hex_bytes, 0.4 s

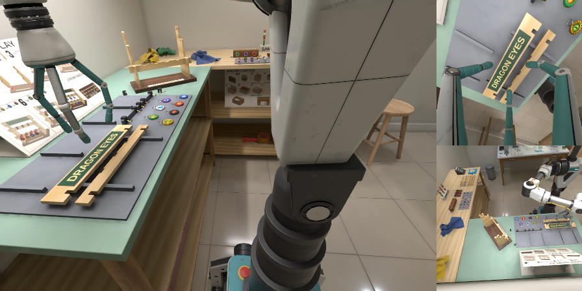R -317 222 407, 3 100 0, 100 -3 -9, 86, tips 0 -49 200, 43 25 200, -43 25 200. Base. Camera 1143, -3 58 82, 100 5 0

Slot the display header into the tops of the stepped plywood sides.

7F18078F57E980C800814800800800800800800800800800800800800
